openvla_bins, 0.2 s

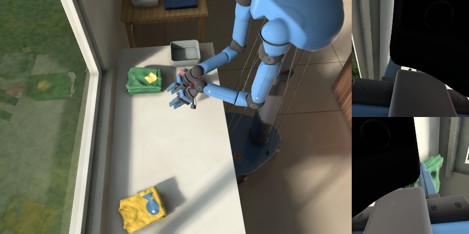R -32 -169 2001, -73 47 50, -67 -34 -66, 30. L -15 -73 1935, -73 47 50, 67 35 65, 30. Base. Camera 1676, -5 -56 -83

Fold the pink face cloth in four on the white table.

128 128 128 128 128 128 81 128 128 128 128 128 128 81 122 113 126
